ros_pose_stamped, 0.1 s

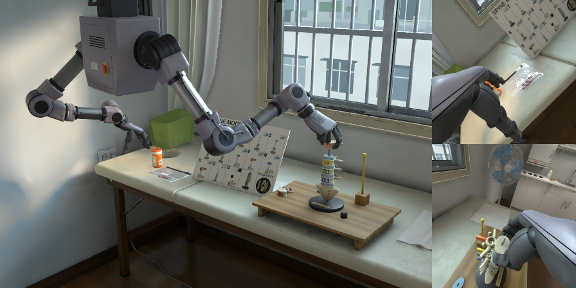R 545 -512 301, 37 7 -93, 19 -98 0, 37, tips 15 20 125, 23 72 125, 5 72 125, -12 43 56, -28 41 51. L 200 305 145, 0 0 -100, -100 0 0, 96, tips 15 12 123, 26 -105 124, 5 -106 125, -16 -106 122, -40 -102 103. Base. Camera -850 -1684 866, 57 76 -30, 80 -61 -1
right_pose: {position: {x: 0.5446, y: -0.5125, z: 0.3006}, orientation: {x: -0.978, y: -0.091, z: -0.189, w: 0.020}}
right_gripper: {position: 0.0368}
right_thumb: {thumb_x: 0.0154, thumb_y: 0.0203, thumb_z: 0.1245}
right_index: {index_x: 0.0228, index_y: 0.0724, index_z: 0.1251}
right_middle: {middle_x: 0.0050, middle_y: 0.0719, middle_z: 0.1251}
right_ring: {ring_x: -0.0118, ring_y: 0.0430, ring_z: 0.0561}
right_little: {little_x: -0.0278, little_y: 0.0405, little_z: 0.0510}
left_pose: {position: {x: 0.2000, y: 0.3046, z: 0.1447}, orientation: {x: -0.707, y: 0.707, z: 0.000, w: 0.001}}
left_gripper: {position: 0.0960}
left_thumb: {thumb_x: 0.0150, thumb_y: 0.0120, thumb_z: 0.1231}
left_index: {index_x: 0.0259, index_y: -0.1054, index_z: 0.1244}
left_middle: {middle_x: 0.0050, middle_y: -0.1062, middle_z: 0.1253}
left_ring: {ring_x: -0.0161, ring_y: -0.1063, ring_z: 0.1217}
left_little: {little_x: -0.0397, little_y: -0.1020, little_z: 0.1032}
base: {forward: 0.0000, left: 0.0000, turn_left: 0.000}

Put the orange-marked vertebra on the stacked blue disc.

right_pose: {position: {x: 0.5446, y: -0.5125, z: 0.2806}, orientation: {x: -0.977, y: -0.091, z: -0.190, w: 0.019}}
right_gripper: {position: 0.0217}
right_thumb: {thumb_x: 0.0162, thumb_y: 0.0302, thumb_z: 0.1230}
right_index: {index_x: 0.0228, index_y: 0.0670, index_z: 0.1243}
right_middle: {middle_x: 0.0050, middle_y: 0.0666, middle_z: 0.1234}
right_ring: {ring_x: -0.0117, ring_y: 0.0431, ring_z: 0.0561}
right_little: {little_x: -0.0276, little_y: 0.0406, little_z: 0.0511}
left_pose: {position: {x: 0.2001, y: 0.3047, z: 0.1448}, orientation: {x: -0.707, y: 0.707, z: 0.000, w: 0.001}}
